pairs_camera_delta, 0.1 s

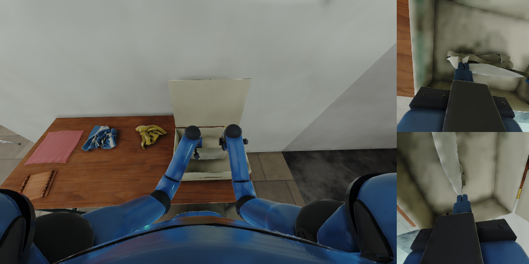R 160 94 820, -1 42 91, -3 -91 42, 1. L -27 99 816, 0 41 91, 100 -3 2, 2. Base. Camera 874, 0 -60 -80

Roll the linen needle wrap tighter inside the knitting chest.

R: position x=+0 y=+0 z=+0 grip=-1 | L: position x=+0 y=+0 z=+0 grip=-1 | base forward=+0 left=+0 turn_left=+0.0
